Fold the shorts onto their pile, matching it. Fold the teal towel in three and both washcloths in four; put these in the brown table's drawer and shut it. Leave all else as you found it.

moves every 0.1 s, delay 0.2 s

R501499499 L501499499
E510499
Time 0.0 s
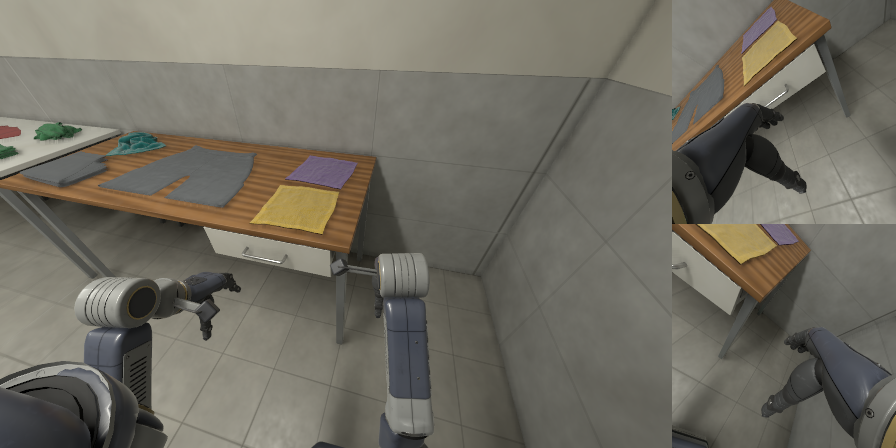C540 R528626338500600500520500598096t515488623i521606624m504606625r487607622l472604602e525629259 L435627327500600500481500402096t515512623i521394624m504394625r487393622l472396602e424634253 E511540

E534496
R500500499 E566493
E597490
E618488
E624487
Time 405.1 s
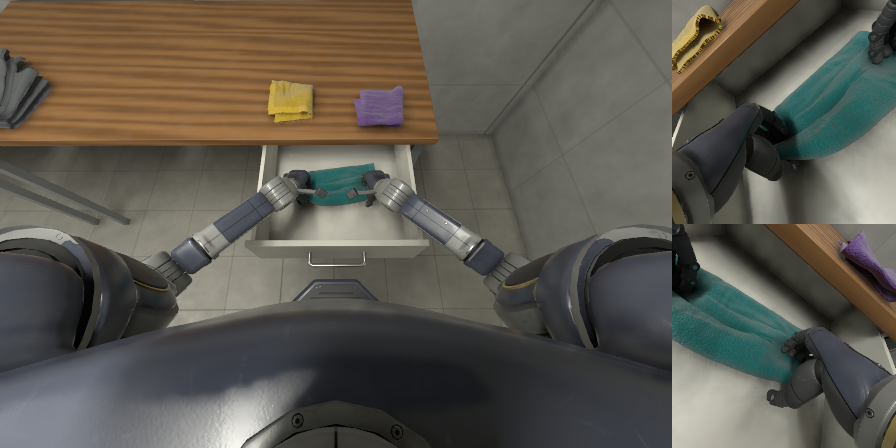C569 R527682350491600503493497600064t515507624i521586625m504586625r488587622l473589609e589621267 L475682351509600501493502400040t516483625i521428625m504429625r487434621l473431609e413621268 E500569

Li500501500
Rm500502500 Lt499499500l500501500
Ri500502500 L500501500i500500501m500499501r500499501l500499500
L500502500t499505500i500492501m500492501r500490502l499491501
Rr500501500 L500502500t500514500i500482500m500482501r500478501l499481500
L500502501t500517500i500479500m500482501r500473500l498475497
Rm500501501r500501500 Li500481499m500481500r500477498l500482496
L499502501i500487499m500486499r500483498l501490497
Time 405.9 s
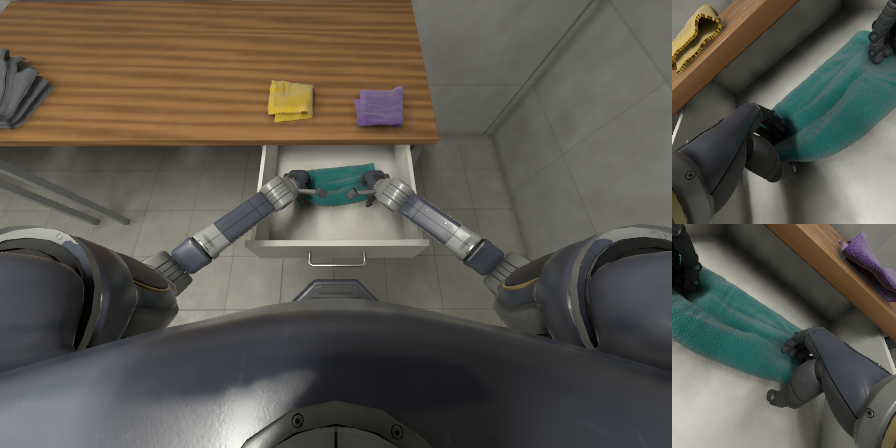C569 R527682350491600502493497600065t515507624i521587625m504587625r488587621l473589609e589621267 L475683351509600501493502400057t515491625i521418626m504419625r487422623l472419610e413621269 E500569

L499502502i500491499m499490499r500488498
Li500495499m499494499
Rr500501501 L500501501t500497500i500501500m500501500r500505500l500504502
L500501502t500489501i500508501m500506501r500509501
L500501502t500501500i500503500m500503501r500504501l500499500
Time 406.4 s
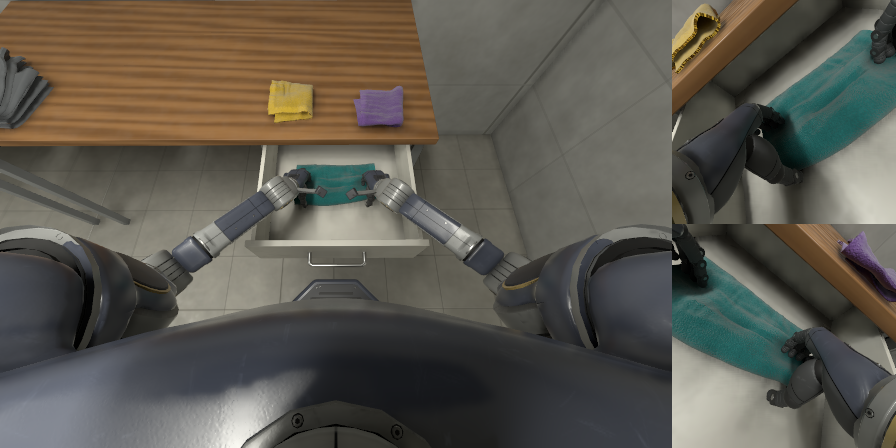C569 R527682350491600502493497600065t515507624i521587625m504587625r488587621l473589609e589621267 L475683352509600501493502400084t515500625i521401625m504401624r488400620l472404607e413621269 E500569

L500501502t500496500i500504501m500503501r500505501l500501500
L500501501t500491500i500506501m500504501r500504500l500502501
L500501501t501489500l500502501
Ri500501500 L500502502t500495500i500504500r500504500
Rr499501499 L500502502m500503500r500505500l500502500
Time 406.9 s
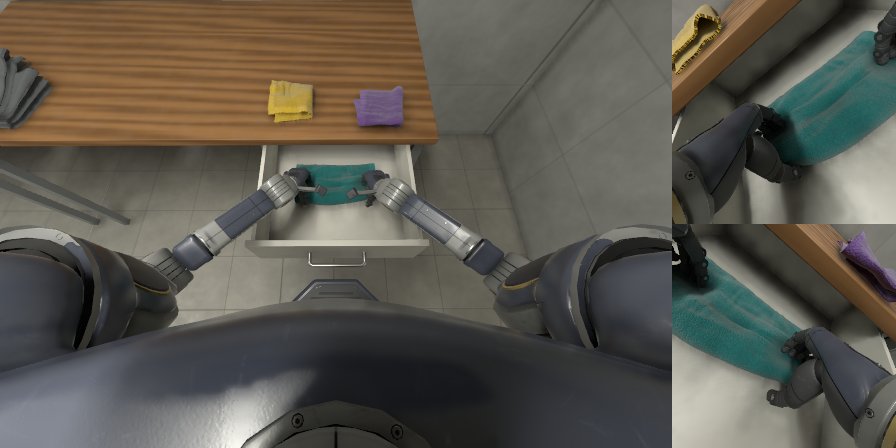C569 R527682350491600502493497600065t515507624i521587625m504587625r488587622l473589609e589621267 L475683353509600502493502400069t515491625i521408626m504407625r488408621l473410609e414621270 E500569

L500501501i500503500m500503500r500505500l500504501
Lt500502500i500502500r500505500l500504500
Rr500501500
Lt500502499i500500499
hold
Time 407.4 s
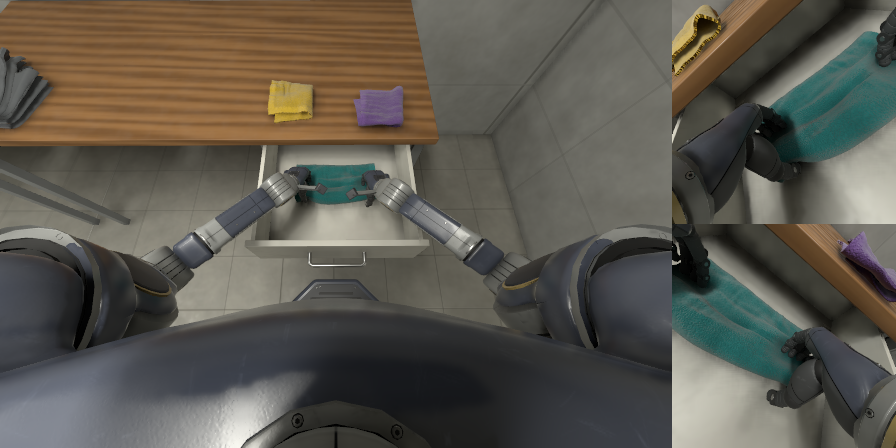C569 R527682350491600502493497600065t515507624i521587625m504587625r487587621l473589609e589621267 L475683354509600502493502400063t515489625i521412626m504410625r488414621l473414609e414621271 E500569

R501503500 Lt500502500i500499500m499500500r500501501
R501503502r500501501 L500502500t500508501i500495501m500495500r500494501l499494499
R500502503 L500502501t500515500i500491501m500489500r500489500l499488496
R500502503i501500500 Lt500516499i500486499m500487500r500485500l500485495
R500502503 L500501502t500512498i500488498m500488500r500486499
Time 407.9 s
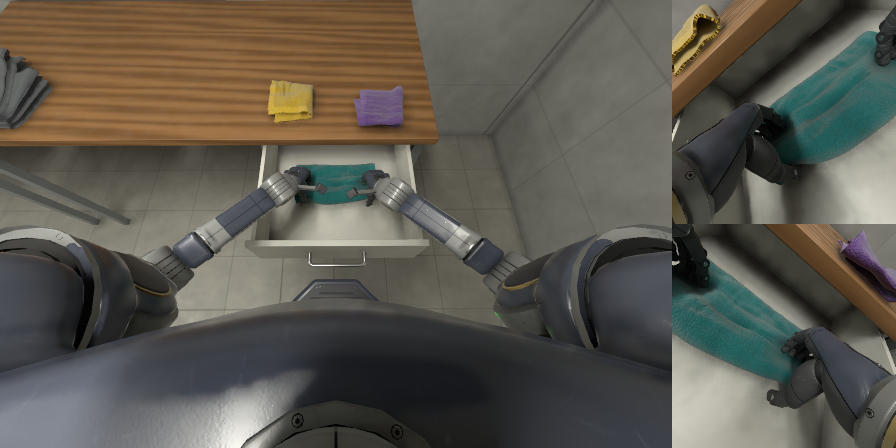C569 R527682351491600502493497600065t515507624i521587625m504587625r488587622l473589609e589621268 L475683354509600502493502400072t515495625i521409626m504409625r488412622l472410608e414621271 E500569

R500502504 L500501502t500506499i500491498m499491500r500487499l500495498
R501502504m500502500 Li500494498r499489499l500498499
R501502503 L499501501r499492499
R500502503i500501500 L499501502
R500502504 L500501502i501500500m500501500r500499499
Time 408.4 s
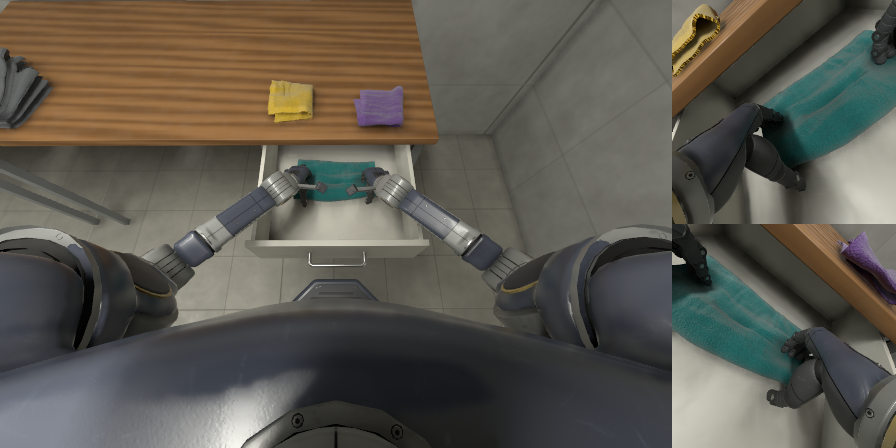C569 R527682353491600502493497600065t515507624i521586625m504586625r488587622l473589609e589620270 L475683355509600501493502400096t515510624i521395624m504393625r488392621l472397603e414621272 E500569

R501502504 L500501502i500499500
R501502503 L499501502m500502501r500501500
R500502503r499501500 Lr500501500
Lr499502500
Lm500502500
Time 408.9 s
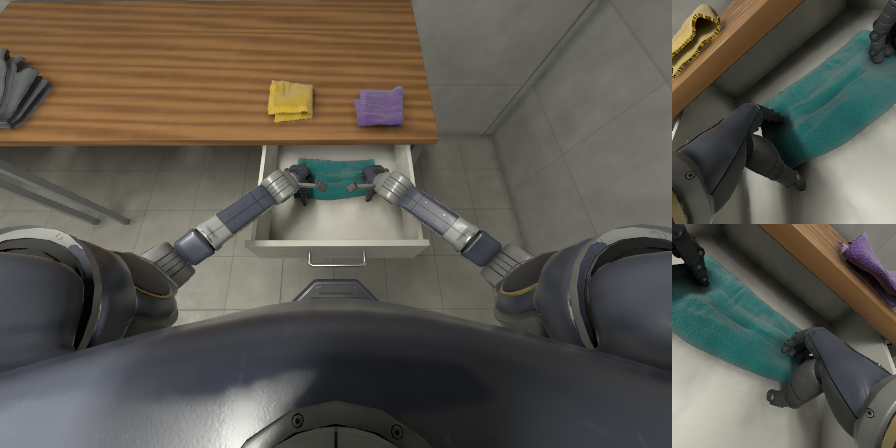C569 R527682355491600502493497600065t515507624i521587625m504587625r488587622l473589609e589620271 L475683356509600501493502400096t515510624i521396625m504394625r488392621l472397603e414621273 E500569

Ri500501500r500501499 L500501500r499502500
Li501500500r500502501
R501499499t500503500i500499500m500500501r500495500l500495500 L499498499500500500500t500492501i500508501m500507501r500509501l500505503
R501491498500500500500t501512500i500494500m500497500r500494501l500494500 L499489498501500500500t500486501i500514501m500513501r500514501l500509504
R500481497501500500500t500503500i500498500m500499500r500496501l500497500 L500480497502500500500i500513500m500512500r500513500l500509504
R500471496502500500500t501513499i500493500m500496499r500496500l499497500 L500470496502500500500t500490500i500510500m500511500r500512500l500508503
R501465494502500500500t500496500i500501500m500499500r500502500l500502500 L498464494t500491500i500510500m500511500r500512500l500510502
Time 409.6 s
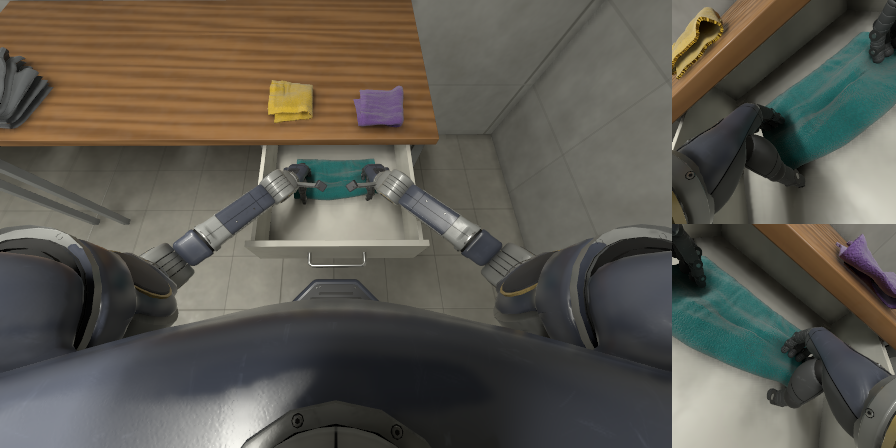C569 R527680355491600502493497600061t515510624i521585625m504586626r487584621l473585610e589620271 L475681356509600502493503400086t515503625i521403626m504401626r487402622l472401605e414620272 E500569

R502464493501500499500l500502500 L497462491501500500500t500490500i500510500m500512500r500511500l500510502
R503464493e509493504 L497463491501500501500t500495500i500502500m500501500r500504500l500505501e490494502
R504464494i500501500e510492506 L496464493t500502500i500501500m500502500r500501500l500503500e490492507
R506465496501501499500e509492507 L495463496499500501500t500498500i500502500m500503500r500502500l500503500e491490511
R506465498502501498500 L494462500498501502500r500502500
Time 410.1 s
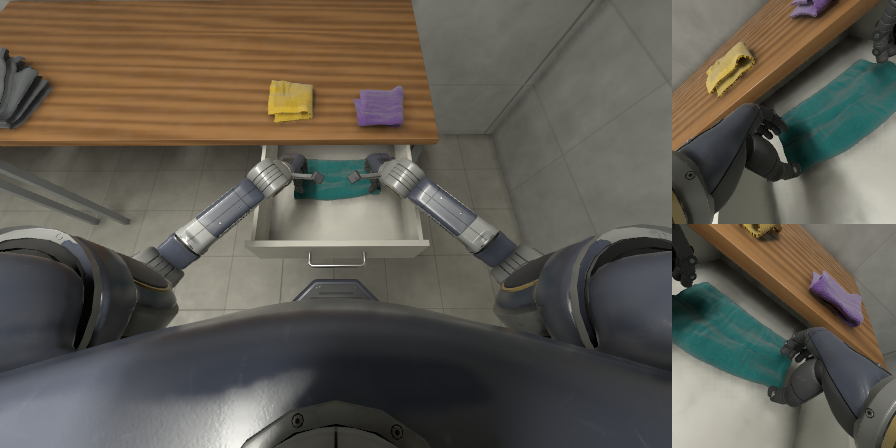C569 R528662352492600505493495600058t515511624i521583625m504584625r487584622l473586609e593618271 L474662353508600505493506400055t515488625i521419626m504418626r487419622l472415609e409618270 E500569

R507465499502501498500 L493461504498502502500t500497500
R508466501502502499500 L492461508498502502500t500497499i500503499m500502499
R508469501502502499500 L492464511497501502500t501485498i500508499m500505499e493479527
R507473502502501498500 L493470513497501501500t500499500i500499500m500500499e494479526
R506478503502501498500 L494475516498502501500i500497500m500499500e496481523
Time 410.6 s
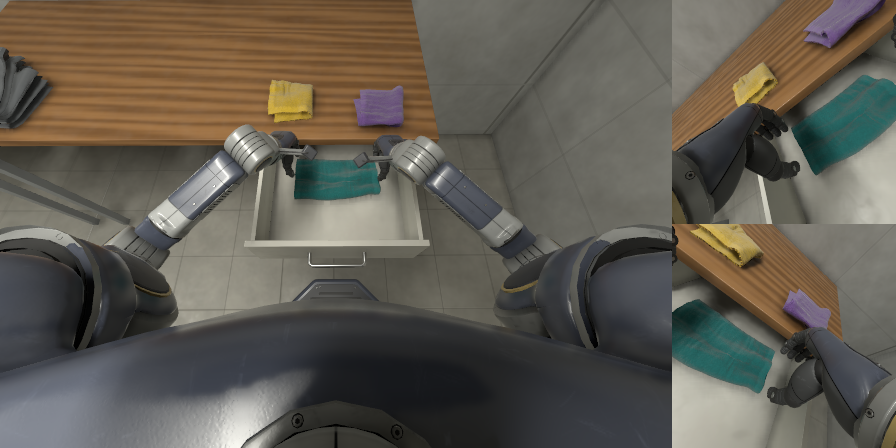C569 R532642352494600508495492600059t515510624i521584625m504584625r487584622l473586609e597613274 L470641354505600502491503400051t515486625i521421625m504421625r487420622l473418609e404611279 E500569

R505481505503502499500 L494480520499502502500e499482522
R504484509503502499500 L494483525499501502500e501481523
R504486512503501499500 L494486531498501502500
R503488514503501499500 L495488535498501501500
R502491515502502499500e500491513 L496490534499501501500
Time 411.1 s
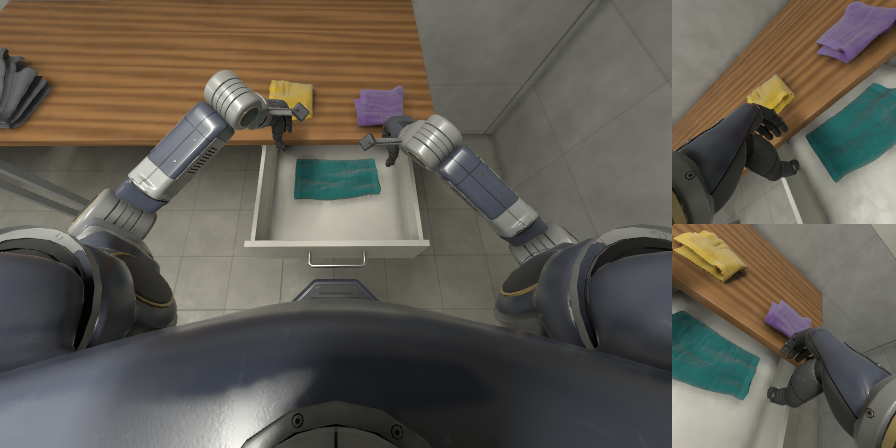C569 R535630355498599513498487599059t515510624i521584625m504584625r487584622l473586609e598609280 L466628364502600498488498401049t515485625i521420625m504421625r487420622l473418609e403600293 E500569

R501494513502501499500 L497494530500501501500
R501497510502501499500 L498497524500501501500
R501498506 L498498516
L499498508
R500499500
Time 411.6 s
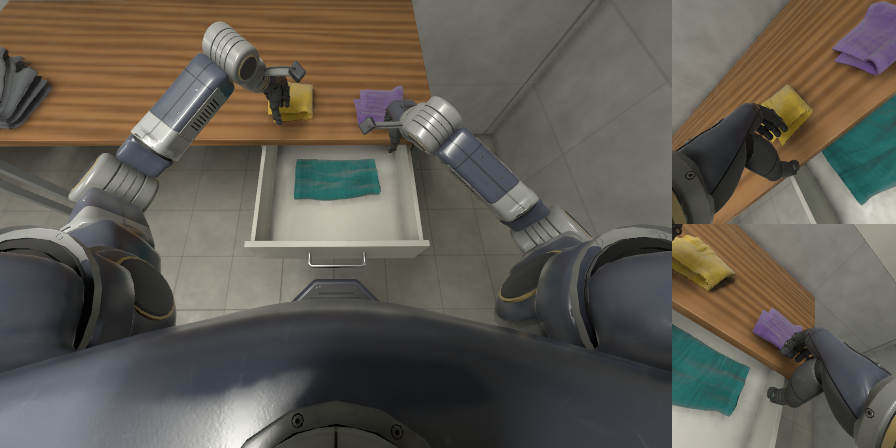C569 R536626362500599517500483599059t515510624i521584625m504584625r487584622l473586609e598606285 L464624381499600495486495401049t515485625i521420625m504421625r487420622l473418609e408592303 E500569

hold
hold
B502500500
B511500500
B524500500
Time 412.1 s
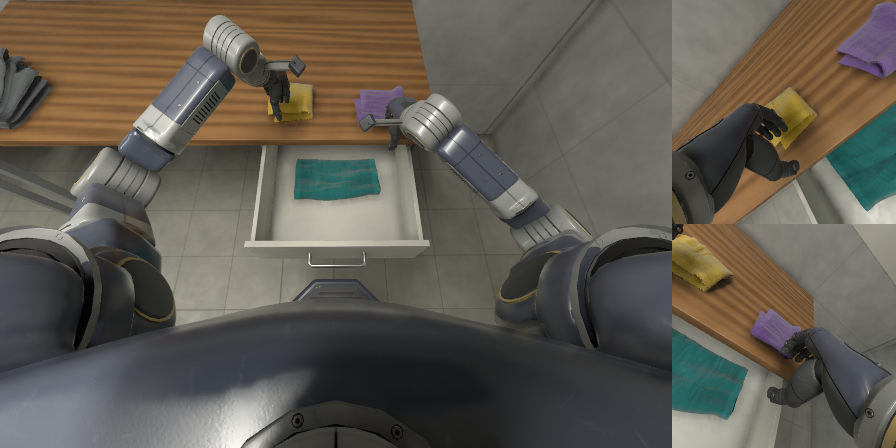C569 R537626363500599517500483599059t515510624i521584625m504584625r487584622l473586609e598606286 L464623384499600495486495401049t515485625i521420625m504421625r487420622l473418609e408591305 E500569

R500502502500500500500 L500502502 B535500500
B538500501
B535500501
B525500500
B511500500
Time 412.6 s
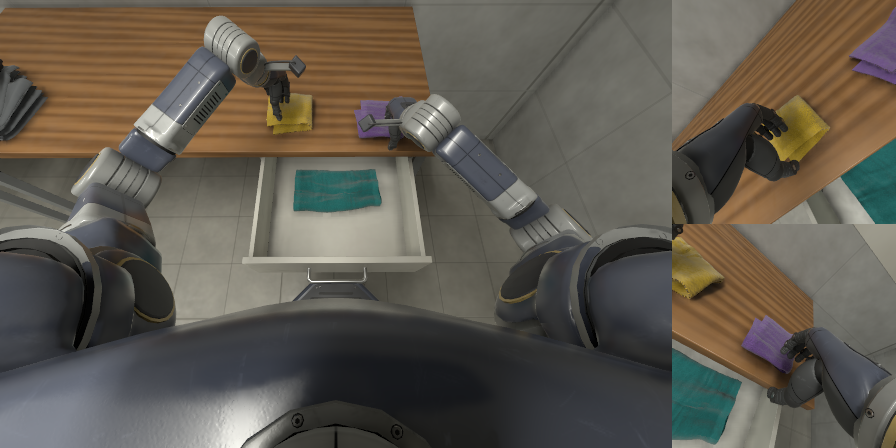C569 R537626364500598517500483598059t515510624i521584625m504584625r487584622l473586609e598606285 L464624384499600495486495401049t515485625i521420625m504421625r487420622l473418609e409591304 E500569

hold
hold
R500499499
hold
hold
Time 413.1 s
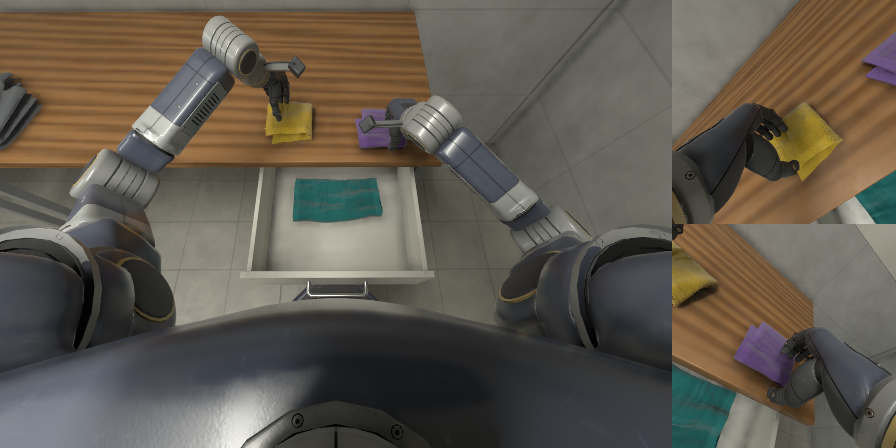C569 R537625363500598518500482598059t515510624i521584625m504584625r487584622l473586609e598606286 L464623383499600495486495401050t515485625i521420625m504421625r487420622l473418609e408591305 E500569

hold
hold
hold
hold
R500500502 L500500507499500500500
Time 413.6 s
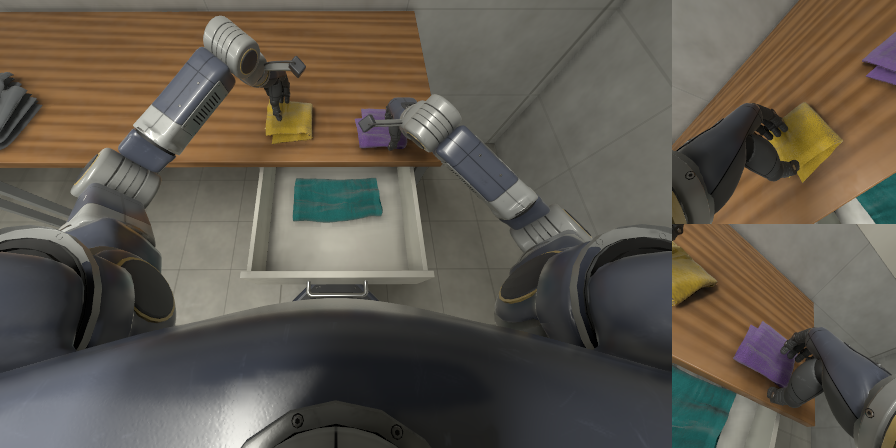C569 R537626363500598517500483598059t515510624i521584625m504584625r487584622l473586609e598606285 L464624383499600495486495401050t515485625i521420625m504421625r487420622l473418609e408591304 E500569

R501501505501500500500 L501501516498501500500
R501502507 L501502522498501500500
R501504508501500500500 L501503525497501501500
R501505508502500500500 L501505525497501501500
R501507507 L501507523497501500500
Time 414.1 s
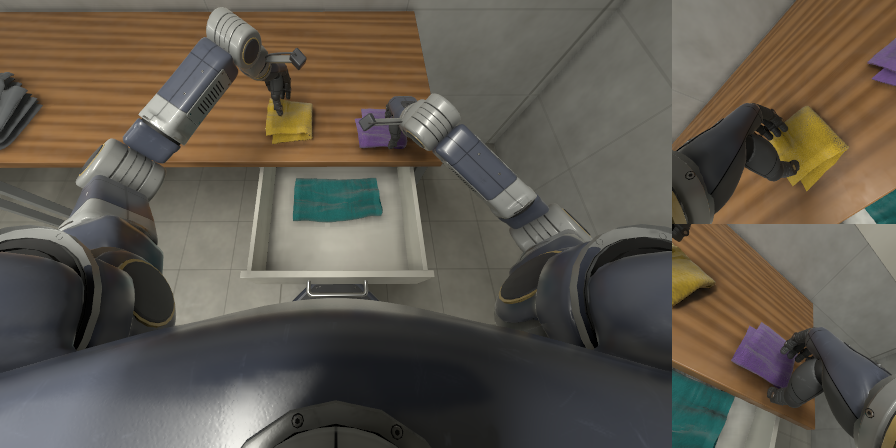C569 R537627365500598518500482598059t515510624i521584625m504584625r487584622l473586609e598606286 L464624390499600493485492401050t515485625i521420625m504421625r487420622l473418609e412589308 E500569

R501508507 L501509520497501500500
R500509507501500500500 L500510519498501501500
R500510506 L500513515498501501500
R500511504 L500514512
R499509503 L500513508499500500500
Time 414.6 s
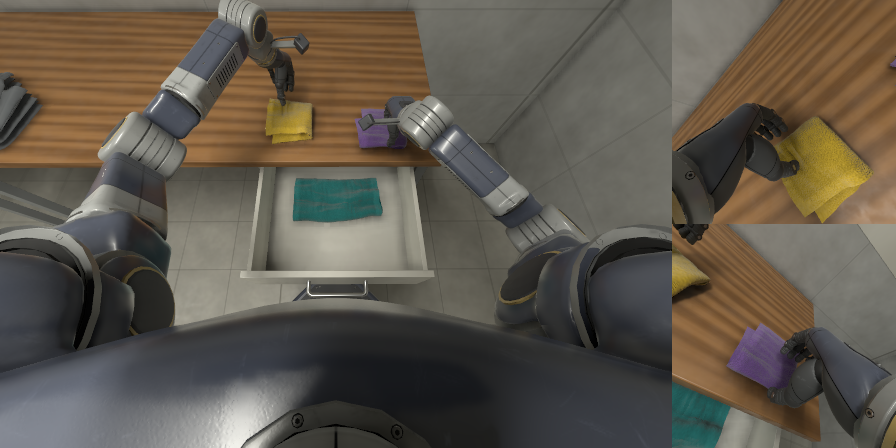C569 R537631370500598520500480598059t515510624i521584625m504584625r487584622l473586609e597607286 L465629402497599486483485403050t515485625i521420625m504421625r487420622l473418609e423583316 E500569

R499506502 L500510504
R500503500 L500505501
L499501499
hold
hold
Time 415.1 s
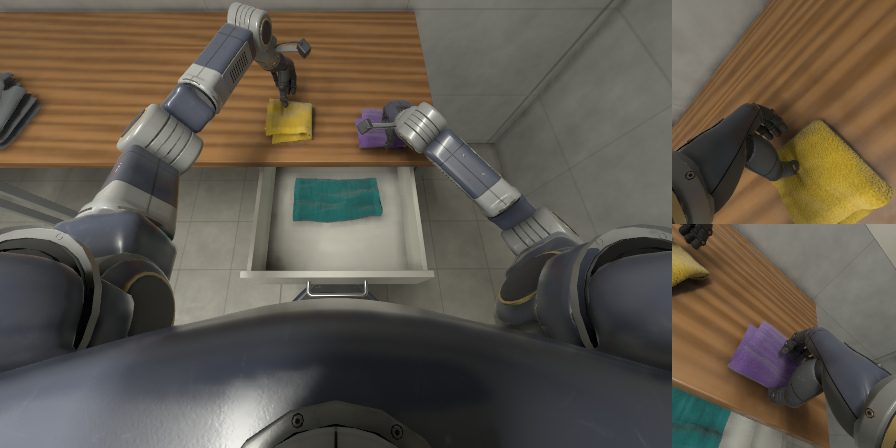C569 R537635372500598520500480598059t515510624i521584625m504584625r487584622l473586609e595609285 L465635407497599483482483403050t515485625i521420625m504421625r487420622l473418609e429583318 E500569

R500502500e501498502 L500502499
R500504500e501499501 L500504499
R500506499e499501499 L501506499
R499508499e498503498 L501508498
R499509499e498503498 L500509498
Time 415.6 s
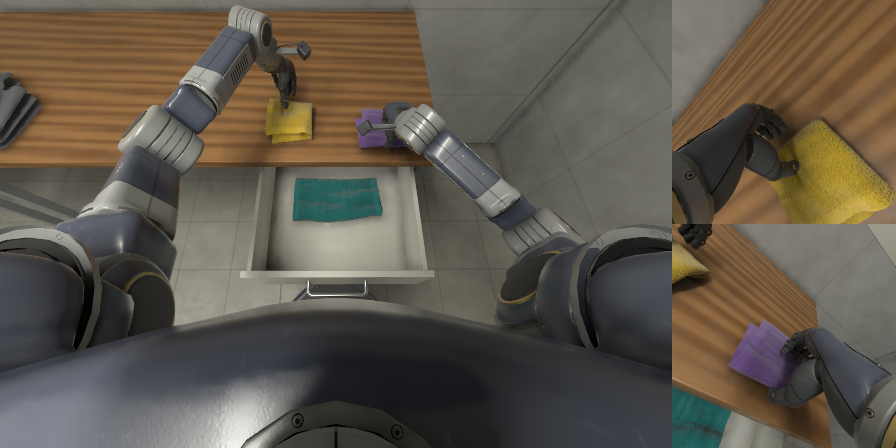C569 R537637372500598521500479598059t515510624i521584625m504584625r487584622l473586609e596608285 L465637407497599483483483403050t515485625i521420625m504421625r487420622l473418609e429583318 E500569

R499509499 L500509498
R500509499 L501509498
R500509499 L501509498
R500506499 L500506499
R500505499 L500504499
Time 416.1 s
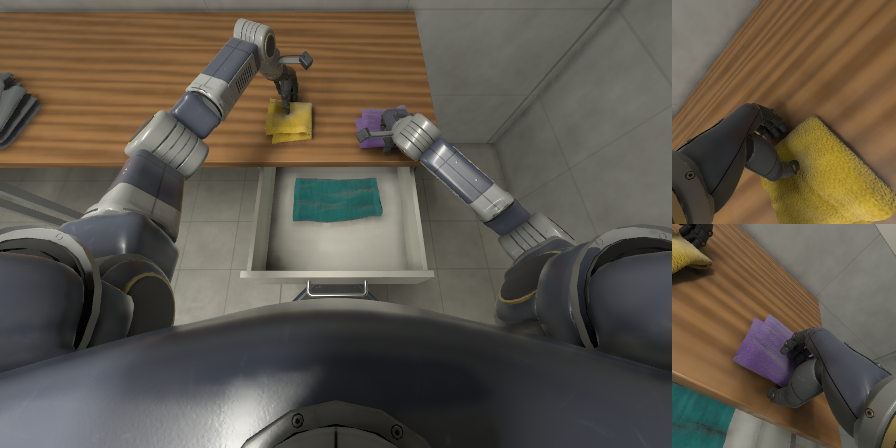C569 R537642372500598521500479598059t515510624i521584625m504584625r487584622l473586609e595610283 L465642407497599483482483403050t515486625i521420625m504421625r487420622l473418609e430585318 E500569

Lt500500499
hold
Rt500499501m500499500
Li500500501
Rt500505501i500496500m500496500r500496500l500497500 Lt501496501i500504501m500504501r500504500l500504500
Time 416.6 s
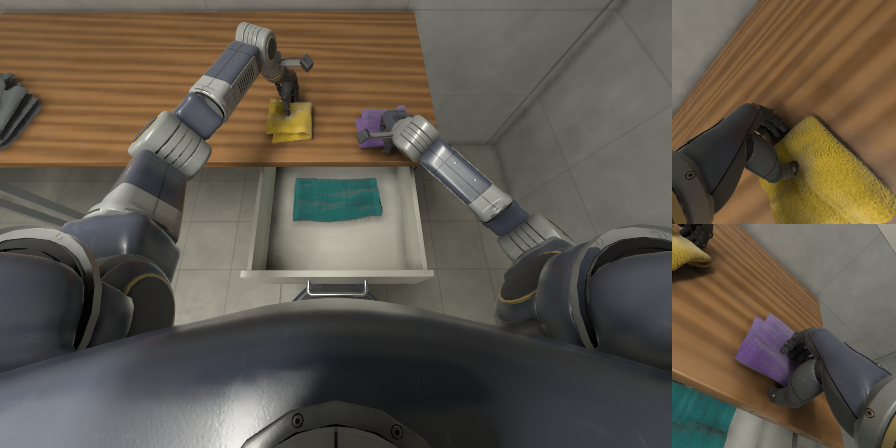C569 R537643373500598520500480598058t515510624i521584625m504584625r487584622l473586609e594611283 L465643407497599483482483403051t514486624i521421625m504421625r487420622l473418609e431586319 E500569

R500505499501500500500t500505500i500495500m500495500r500495500l500496500 L499503499499500500500t501495500i500505500m500504500r500505500l500505500
R500505500t500504500i500495500m500495500l500496500 L499503498i500505500m500505500r500505500l500505500
R500505501502500500500t500504500i500495500m500495500r500495500l500496500 L499503498499500501500t500495500i500505500m500505500r500505500l500505500
Ri500495500m500495500r500495500l500496500 Lt500495500i500505500m500505500r500505500l500505500
R500505501502501499500t500505500i500495500m500495500r500495500l500496500 L499503498499500500500i500505500m500505500r500505500l500505500
Rt500505500i500495500m500495500r500494500l500496500 Lt501500500i500505500m500505500r500505500l500505500
